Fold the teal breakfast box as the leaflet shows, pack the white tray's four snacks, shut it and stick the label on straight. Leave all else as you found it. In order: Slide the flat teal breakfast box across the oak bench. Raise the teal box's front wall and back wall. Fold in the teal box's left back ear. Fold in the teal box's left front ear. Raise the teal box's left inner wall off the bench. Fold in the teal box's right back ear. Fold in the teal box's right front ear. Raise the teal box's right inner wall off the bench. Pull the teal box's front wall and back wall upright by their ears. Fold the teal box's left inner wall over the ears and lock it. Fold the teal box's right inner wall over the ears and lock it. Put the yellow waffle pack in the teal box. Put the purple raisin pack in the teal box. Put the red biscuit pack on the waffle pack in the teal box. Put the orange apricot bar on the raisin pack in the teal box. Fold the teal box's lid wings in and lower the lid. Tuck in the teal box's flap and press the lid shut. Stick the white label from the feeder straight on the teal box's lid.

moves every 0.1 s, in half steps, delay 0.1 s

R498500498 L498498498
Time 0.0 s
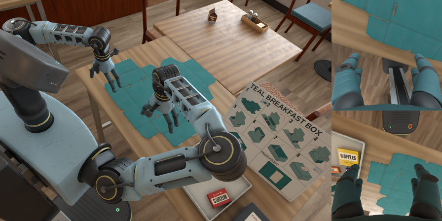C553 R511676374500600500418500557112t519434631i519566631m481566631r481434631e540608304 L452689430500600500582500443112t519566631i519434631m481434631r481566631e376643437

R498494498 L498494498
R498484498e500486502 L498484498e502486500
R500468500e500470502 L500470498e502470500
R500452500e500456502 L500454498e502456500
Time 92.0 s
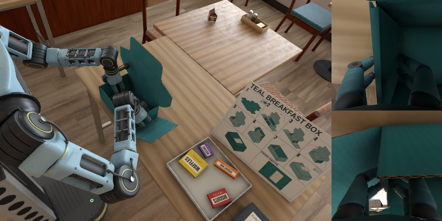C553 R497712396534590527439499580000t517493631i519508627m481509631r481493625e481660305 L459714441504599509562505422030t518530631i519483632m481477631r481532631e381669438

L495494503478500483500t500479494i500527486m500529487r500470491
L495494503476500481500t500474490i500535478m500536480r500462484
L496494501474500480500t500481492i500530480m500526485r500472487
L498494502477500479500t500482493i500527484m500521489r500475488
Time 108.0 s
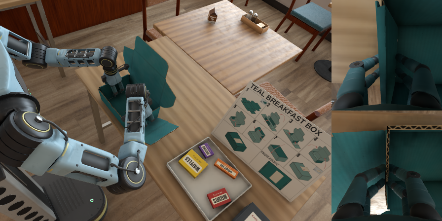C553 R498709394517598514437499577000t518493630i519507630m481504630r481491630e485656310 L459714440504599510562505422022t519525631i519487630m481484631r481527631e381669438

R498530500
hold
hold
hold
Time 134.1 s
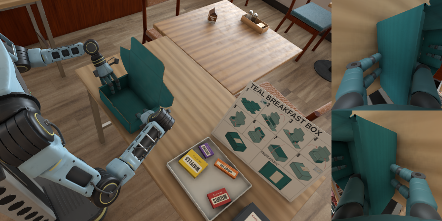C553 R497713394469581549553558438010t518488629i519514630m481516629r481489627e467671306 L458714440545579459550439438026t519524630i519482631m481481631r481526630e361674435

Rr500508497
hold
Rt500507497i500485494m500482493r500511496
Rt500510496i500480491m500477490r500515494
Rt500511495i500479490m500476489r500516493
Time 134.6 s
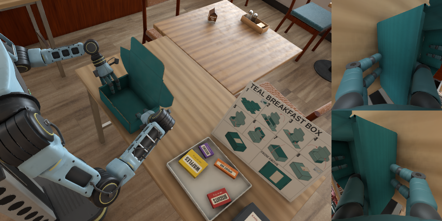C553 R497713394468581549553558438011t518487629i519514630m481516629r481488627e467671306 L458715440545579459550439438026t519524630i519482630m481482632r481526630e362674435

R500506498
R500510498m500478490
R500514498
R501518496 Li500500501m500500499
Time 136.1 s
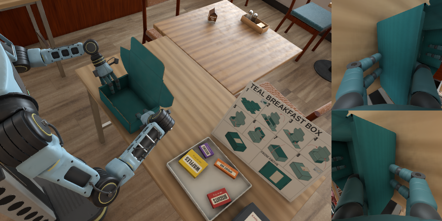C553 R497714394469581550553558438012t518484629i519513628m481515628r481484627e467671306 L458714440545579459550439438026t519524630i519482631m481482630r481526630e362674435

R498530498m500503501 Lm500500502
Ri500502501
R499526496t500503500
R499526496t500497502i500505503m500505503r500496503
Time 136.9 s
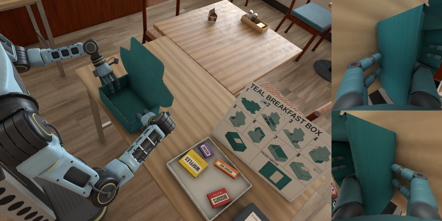C553 R497715394467579552552561440024t518476630i519516630m481518629r481473629e467672307 L458714440545579459550439439026t519524630i519482631m481481631r481526630e362674435

R499518496t500502500i500498500m500498500r500504500 Lr500499500
R499512496t500499500i500501500m500501500r500499500 L500500500m500500501r500499500
R499508496t500497500i500503500m500503500r500497500 Lt500502500i500498500m500498501r500502500
R498500498500500500500t500496500i500505500m500505500r500496500 L500498500t500504500i500496500m500496500r500504500
R498490498499502496500t500490501i500517501m500514501r500490501 L500490500504500501500t500504500m500496500
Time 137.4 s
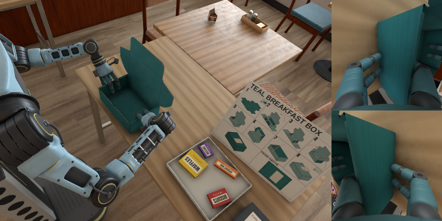C553 R497715394467579552551561440029t518473630i519518630m481520629r481470629e467672306 L458714440545579459550439439028t519524630i519481631m481481632r481527630e362674435

R498478500493504489500t500476500i500528501m500526501r500476501 L498476500512498504500i500497500
R498456500487506476500t500469500i500533501m500531501r500467500 L498454500527494510500t500499500i500495500m500495500
R496436501481506465500t500480500m500529500r500480500 L498434500541490514500t500499501i500494500m500493500r500498501
R498418500476506454500t500492500r500493500e527482496 L498418500550490517500t500500501m500494499
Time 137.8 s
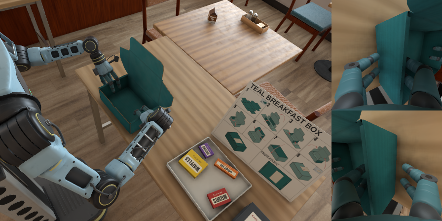C553 R497711394475584549555554436082t518447631i519545632m481545631r481446631e467672305 L458710441543584467553447434035t519527630i519476631m481476632r481530630e361674436

R502410498473504448500m500507499r500502500 L495412505558494520500t500501501m500497499
R518408484468492437500i500503500m500501500 L483408524570508522500
R533412468463474428500t500501500 L468414542579528525500
R543426451463444430500i500501500 L457430553573558524500e508446574
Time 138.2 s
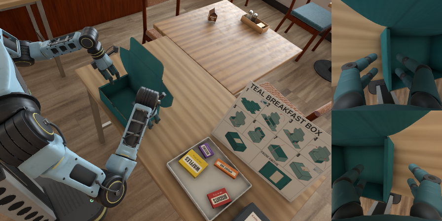C553 R499696393504594534568522430095t518444631i519555631m481556631r481444631e472668305 L456695444534594500558480421039t519528631i519472631m481472631r481528631e365671441

R544446443465418443500 L450450554559586526500r500501500e484438576
R542466441465398459500 L449470552543604528500e464436572
R538480445468386471500 L449480546532614529500
R536486446466382479500 L452486544526616530500
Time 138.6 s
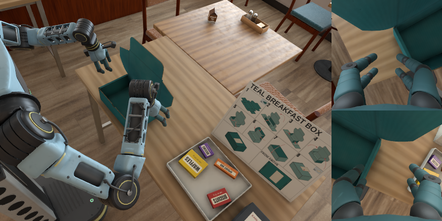C553 R508687382524595521596481478094t518445631i519555631m481556631r481444631e484656298 L447686454525595519504519402039t519528631i519472631m481472631r481528631e361658456

R534488446466382481500 L452488540524618530500
R533488448468382482500 L456490540522618529500
R531492450468382482500 L456492538523618527500
R529496453470380484500 L459496535521618527500
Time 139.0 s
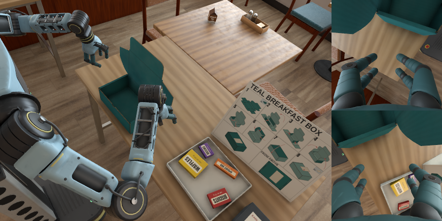C553 R513685374521596519587473540094t518445631i519555631m481556631r481444631e487649291 L440685460522596517444527421039t519528631i519472631m481472631r481528631e355651462

R526498457472380484500 L461500531519620525500
R523502461474380486500 L464502529519620523500
R521504463476378487500 L466504528517620523500
R519506462476378487500 L468506526517620523500
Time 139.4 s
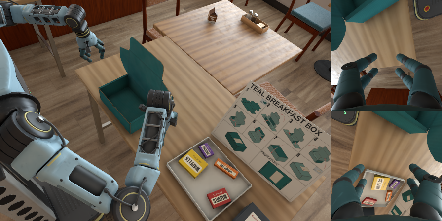C553 R518685367517597516536479591094t518445631i519555631m481556631r481444631e489641285 L434685466519597514404522480039t519528631i519472631m481472631r481528631e348642466

R521506463478378487500 L468506526517620523500
R521506465478382487500 L468506524515616520500
R518506468477390489500 L470504524515608520500
R513504476481414489500 L475504519512586516500
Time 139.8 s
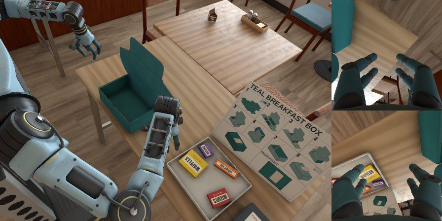C553 R521686361514598514466491594094t518445631i519555631m481556631r481444631e489636281 L429686470516598511413508548039t519528631i519472631m481472631r481528631e344636467

R509502481487438492500 L482502514509562511500
R504500488495466495500 L491500505505534507500
R501500494 L496500501
hold
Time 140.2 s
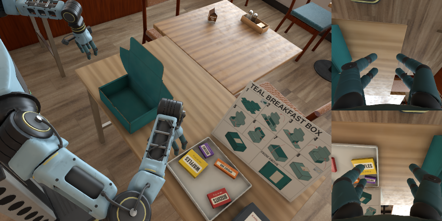C553 R523687358513598512436499577094t518445631i519555631m481556631r481444631e490634280 L426687472513599511435500576039t519528631i519472631m481472631r481528631e342633468

hold
hold
B500499501
B504492508
B510479522
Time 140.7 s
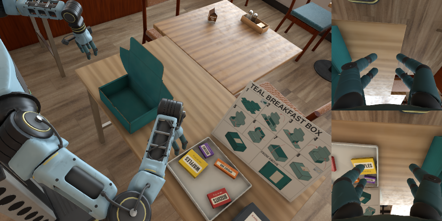C553 R523687358513598512435500576094t518445631i519555631m481556631r481444631e490634279 L426687472513599511435500576039t519528631i519472631m481472631r481528631e342634468

B517465537
R509506495500500502500 B522455548
L507498493500502500500 B525449554
B526448554
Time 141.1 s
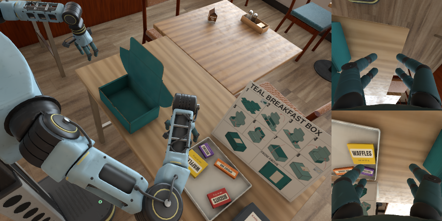C553 R536687366512598513427500569094t518445631i519555631m481556631r481444631e508634284 L427687469511599513427499568039t519528631i519472631m481472631r481528631e344634457

B524453550
B519462540
B512475526
B504490511
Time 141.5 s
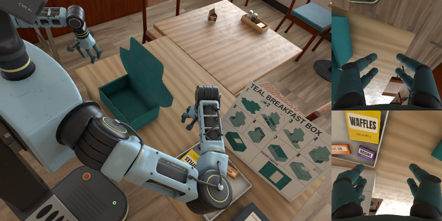C553 R552687378509599514419499558094t518445631i519555631m481556631r481444631e536634293 L430687465510599514419500559039t519528631i519472631m481472631r481528631e348633441

hold
hold
R496496499
hold
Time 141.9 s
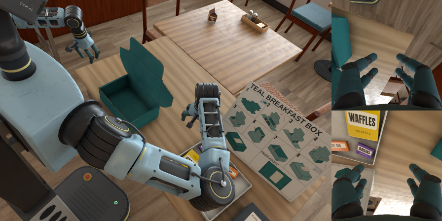C553 R551686379510598515418500557094t518445631i519555631m481556631r481444631e539634295 L428687465510598514418500558039t519528631i519472631m481472631r481528631e348633439

hold
hold
hold
hold
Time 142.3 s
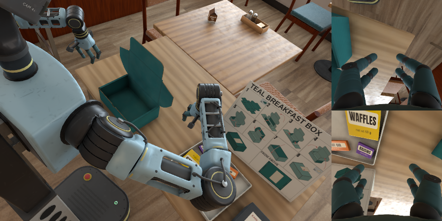C553 R552687379510598514418500557094t518445631i519555631m481556631r481444631e539634295 L429687465510599514418500558039t519528631i519472631m481472631r481528631e349633439

hold
hold
R500500498
Rt500499500i500501500r500499500
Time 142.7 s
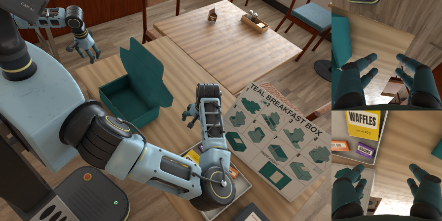C553 R552687379510598514418500557094t518445631i519555631m481556631r481444631e539634295 L429687465510599514418500558039t519528631i519472631m481472631r481528631e349633439

R499500494500508500500m500501500 L492498499500508500500
R498502488500518502500 L482498500502520502500
R500506474499540504500 L464496501503546506500
R500510456499566508500 L443494500507574511500
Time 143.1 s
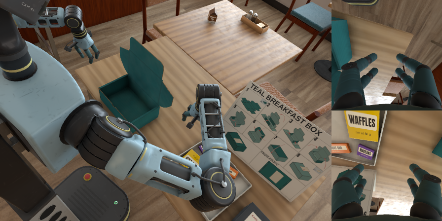C553 R552687378510599513424499565096t518444631i519556631m481557631r481443631e539634294 L426687465510599514425498566039t519528631i519472631m481472631r481528631e346631439

R500514441499588510500 L425492502508600513500
R501516434498600512500 L413490502508614515500
R501516432498606512500 L411490504508618517500
R503516430498608512500 L413492504508616517500
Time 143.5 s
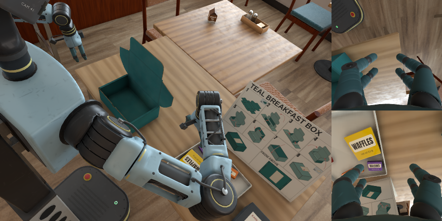C553 R552690367509599507470496595096t518444631i519556631m481557631r481443631e538631287 L413685466510599512478490597039t519528631i519472631m481472631r481528631e336619434

R503518430498610512500 L427492504506598515500
R503518430498610512500 L445494501505574511500
R501518432498606512500 L468496500503544506500
R501516434498602512500 L484498500502522502500
